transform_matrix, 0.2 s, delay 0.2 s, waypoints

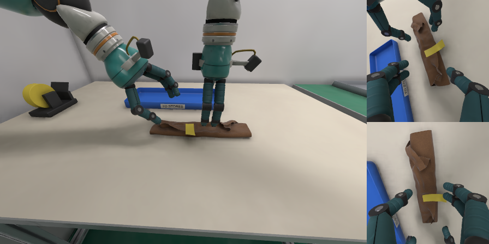R 459 99 67, 1 1 -100, -94 -33 -1, 62, tips 0 -40 146, 12 39 146, -12 39 147. L 420 204 83, 35 -47 -81, -92 -2 -39, 76, tips 0 47 146, 12 -46 146, -12 -46 147. Base. Head 26 34. Camera 186 38 223, 74 36 -56, 43 -90 0
right matrix: 0.334 -0.942 0.005 0.459 -0.942 -0.334 0.006 0.099 -0.004 -0.007 -1.000 0.067; gripper: 0.062; thumb: 0.000 -0.040 0.146; index: 0.012 0.039 0.146; middle: -0.012 0.039 0.147
left matrix: -0.171 -0.921 0.351 0.420 -0.881 -0.017 -0.473 0.204 0.441 -0.390 -0.808 0.083; gripper: 0.076; thumb: 0.000 0.047 0.146; index: 0.012 -0.046 0.146; middle: -0.012 -0.046 0.147
base: 0.000 0.000 0.000
head: 0.449 0.600

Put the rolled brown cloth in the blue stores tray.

right matrix: 0.340 -0.940 0.004 0.459 -0.940 -0.340 0.010 0.100 -0.008 -0.007 -1.000 0.071; index: 0.012 0.038 0.146; middle: -0.012 0.039 0.146
left matrix: 0.082 -0.961 0.266 0.415 -0.868 -0.200 -0.455 0.223 0.490 -0.193 -0.850 0.074; thumb: 0.000 0.046 0.146
